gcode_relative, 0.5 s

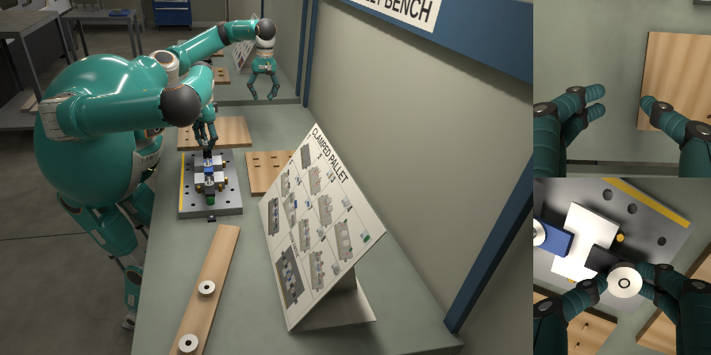R 307 69 94, 0 1 -100, -83 56 0, 26, tips 0 -21 145, 12 21 146, -12 22 146. L 418 345 176, -1 0 -100, -90 -44 1, 36, tips 0 28 146, 12 -26 146, -12 -26 147. Base. Camera 769 -869 663, -21 80 -56, 96 28 3

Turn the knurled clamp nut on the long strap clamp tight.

T1 G91 G1 X-2.8 Y-1.3 Z-0.3 A-0.4 B0.2 C-61.4 S10.9
T2 G91 G1 X0.0 Y0.0 Z0.0 A0.0 B0.0 C0.0 S36.8
